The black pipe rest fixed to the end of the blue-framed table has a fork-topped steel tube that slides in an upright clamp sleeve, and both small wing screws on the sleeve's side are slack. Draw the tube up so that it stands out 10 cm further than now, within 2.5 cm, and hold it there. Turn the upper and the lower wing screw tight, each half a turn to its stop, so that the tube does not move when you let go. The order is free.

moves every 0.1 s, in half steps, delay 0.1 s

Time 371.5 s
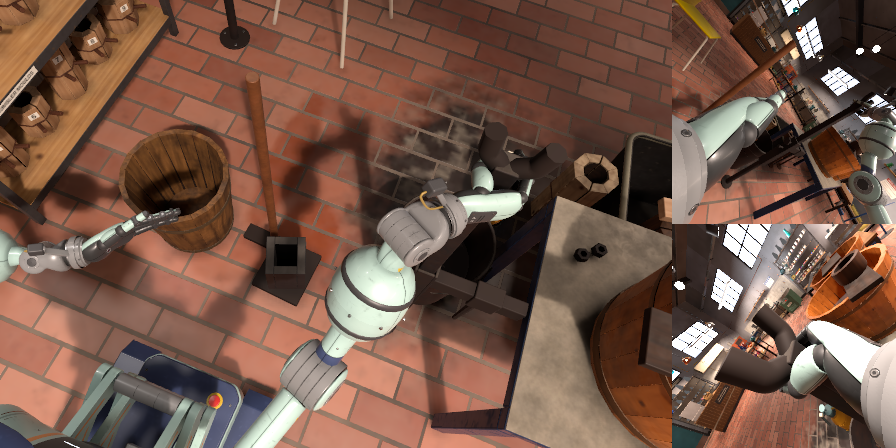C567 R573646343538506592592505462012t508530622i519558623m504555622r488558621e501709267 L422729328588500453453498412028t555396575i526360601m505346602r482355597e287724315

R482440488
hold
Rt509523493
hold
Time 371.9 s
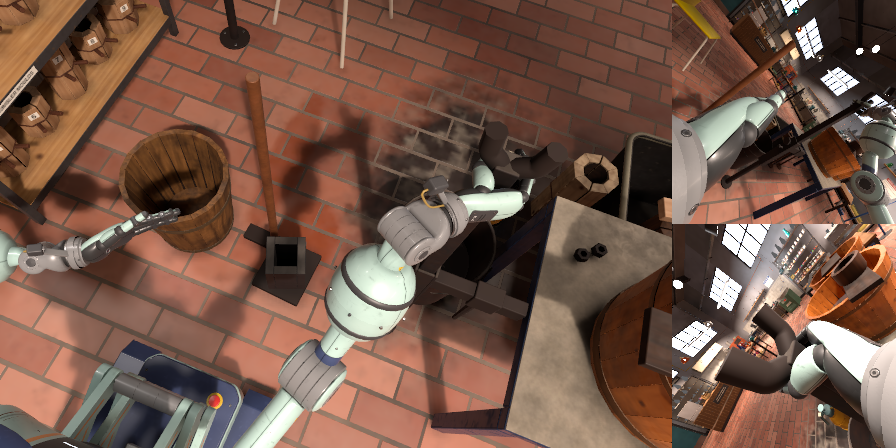C567 R573646343538507592592505461012t508529622i519558623m504555622r488557621e500707266 L422729328588500453453498412028t555396575i526360601m505346602r482355597e287724315

Rt509524493i502489497m500499500
R479444487t507519495i501491498
R481452486t502506499i501497500r500499500
R480462484t500499500i500500499m500501500r500501500
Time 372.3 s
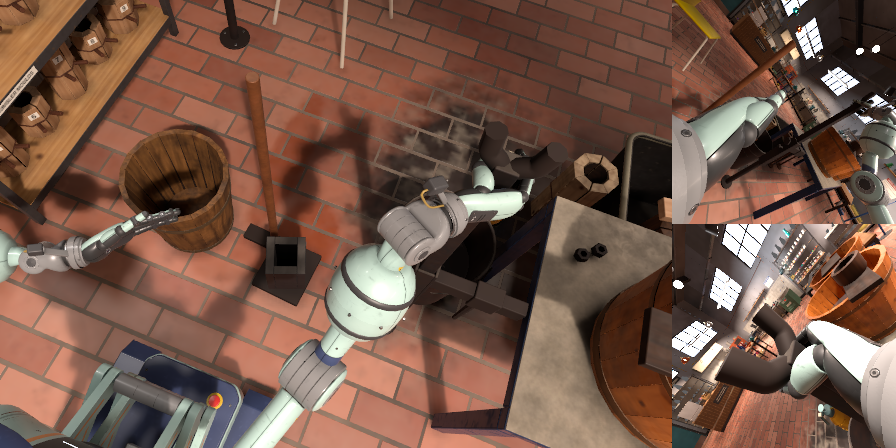C567 R573646343538507592592505461012t508529622i518559623m504555622r488557621e500707266 L422729328588500453453498412028t555396575i526360601m505346602r482355597e287724315

R480474483i501500500m500502500
R480484483t501500500i501499500m500502500r500502500
R482496488i501498500m500502500
R485502489t502500500i501498499m500503500r500502499
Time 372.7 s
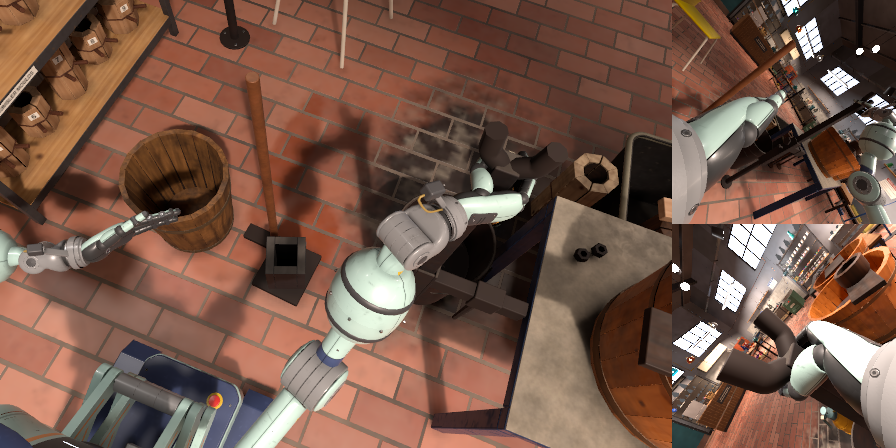C567 R572645342537506593593502463020t506525623i517565624m504557623r488561622e501709266 L422729328588500453453498412028t555396575i526360601m505346602r482355597e287724315

R485506491t504495500i501503500m500510501r500505499
R488508492t506489501i502510501m500516502r500512499
R491510493t506487501i502516501m500522502r500518498
R496514495t504492501i503515500r501516498
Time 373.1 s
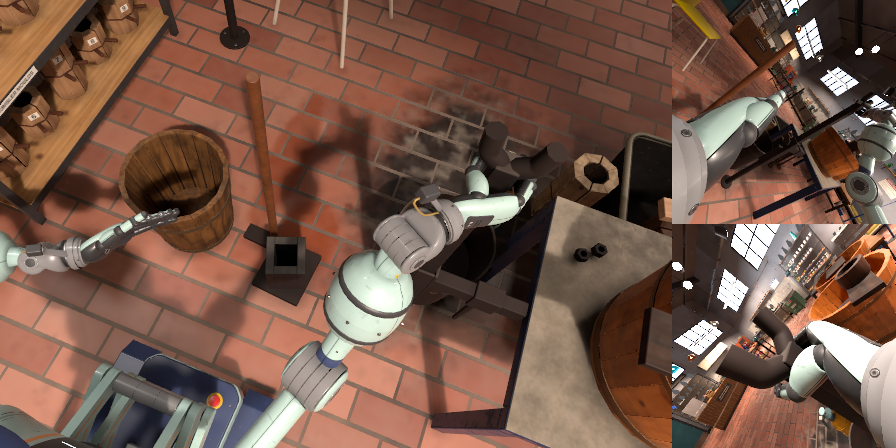C567 R571646341537507593593500463037t512519623i518573625m504569624r488572622e502712267 L422729328588500453453498412028t555396575i526360601m505346602r482355597e287724315

R499516498t502498501i504511500m500507501
R502518499i502502500r500500501
R499514498i500496500m500498500r499496501
R499512498i499494501r499495501
